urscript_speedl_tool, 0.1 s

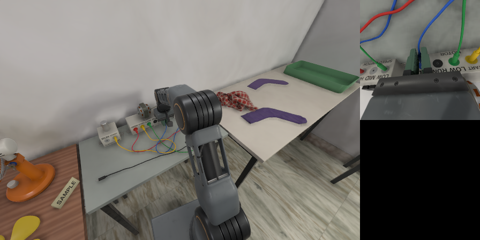R -89 542 569, -6 99 10, -85 0 -53, 10. Base. Camera 589, 0 68 73, 100 0 0

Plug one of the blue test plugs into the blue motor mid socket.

speedl(in_tool([-0.043, -0.001, 0.007, -0.01, -0.05, 0.00]), a=5)
rq_move(255)
set_base([0.000, 0.000, 0.00])
